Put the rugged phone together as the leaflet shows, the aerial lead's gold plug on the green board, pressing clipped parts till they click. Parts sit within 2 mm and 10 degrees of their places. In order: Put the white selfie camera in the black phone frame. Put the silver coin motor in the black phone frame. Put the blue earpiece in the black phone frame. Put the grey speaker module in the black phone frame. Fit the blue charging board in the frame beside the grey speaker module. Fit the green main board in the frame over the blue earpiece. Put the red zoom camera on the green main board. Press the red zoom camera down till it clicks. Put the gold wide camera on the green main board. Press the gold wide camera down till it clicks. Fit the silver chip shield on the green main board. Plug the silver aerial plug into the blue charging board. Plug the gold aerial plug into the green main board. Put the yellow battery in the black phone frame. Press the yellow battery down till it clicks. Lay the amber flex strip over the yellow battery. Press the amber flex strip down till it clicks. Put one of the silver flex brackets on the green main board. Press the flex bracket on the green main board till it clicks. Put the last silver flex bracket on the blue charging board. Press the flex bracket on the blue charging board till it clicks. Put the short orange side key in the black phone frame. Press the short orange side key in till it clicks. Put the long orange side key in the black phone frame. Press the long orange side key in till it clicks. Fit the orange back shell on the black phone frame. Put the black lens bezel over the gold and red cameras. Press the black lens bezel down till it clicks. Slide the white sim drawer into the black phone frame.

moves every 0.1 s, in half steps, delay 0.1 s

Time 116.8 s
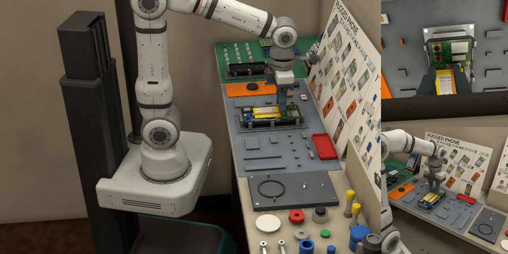C533 R551724612499600501506501400029e463635612

R501508502
R500508500
R500508500
R500512500
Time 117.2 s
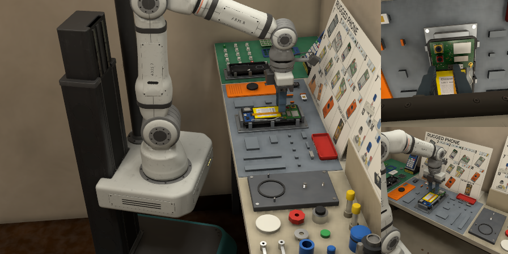C533 R551725612500600501506501400029e463635612

hold
hold
R500508500
R500504500498500501500
R500502500
